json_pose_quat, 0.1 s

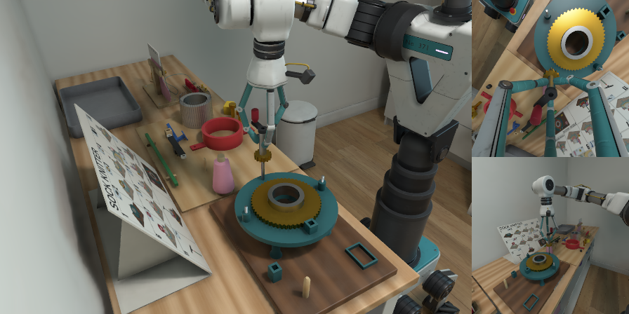R 464 -110 197, 3 -6 -100, 99 11 2, 11, tips 0 -10 199, 11 6 198, -11 7 199. Base. Camera 863 452 648, -41 -70 -58, -85 53 -5
{"arm": {"position": [0.464, -0.110, 0.197], "rotation": [0.029, 0.667, 0.744, -0.012], "gripper": 0.011, "thumb": [0.000, -0.010, 0.199], "index": [0.011, 0.006, 0.198], "middle": [-0.011, 0.007, 0.199]}, "base": [0.000, 0.000, 0.000]}

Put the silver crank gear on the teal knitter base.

{"arm": {"position": [0.464, -0.110, 0.170], "gripper": 0.000, "thumb": [0.000, -0.001, 0.196], "index": [-0.003, -0.002, 0.193], "middle": [0.004, -0.001, 0.193]}}
